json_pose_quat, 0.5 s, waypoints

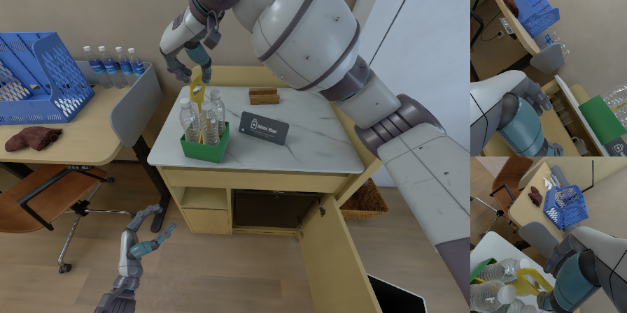R 690 140 1183, 42 -8 -91, 20 98 1, 35, tips 22 29 153, 30 85 155, 6 85 154. L 427 253 833, 77 -64 1, -64 -77 0, 66, tips 22 -14 153, 30 -101 154, 6 -101 155. Base. Head 3 49. Camera 210 4 1401, 66 3 -75, 5 -100 0
{"right": {"position": [0.690, 0.140, 1.183], "rotation": [0.216, 0.098, 0.971, -0.018], "gripper": 0.035, "thumb": [0.022, 0.029, 0.153], "index": [0.030, 0.085, 0.155], "middle": [0.006, 0.085, 0.154]}, "left": {"position": [0.427, 0.253, 0.833], "rotation": [0.242, 0.664, -0.238, 0.667], "gripper": 0.066, "thumb": [0.022, -0.014, 0.153], "index": [0.030, -0.101, 0.154], "middle": [0.006, -0.101, 0.155]}, "base": [0.000, 0.000, 0.000], "head": [0.052, 0.849]}

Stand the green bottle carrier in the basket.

{"right": {"position": [0.697, 0.138, 1.167], "rotation": [0.216, 0.097, 0.971, -0.018], "gripper": 0.023, "thumb": [0.022, 0.039, 0.152], "index": [0.030, 0.077, 0.154], "middle": [0.006, 0.081, 0.154]}, "left": {"position": [0.427, 0.253, 0.834], "rotation": [0.240, 0.664, -0.238, 0.668], "gripper": 0.067, "index": [0.029, -0.102, 0.154]}}
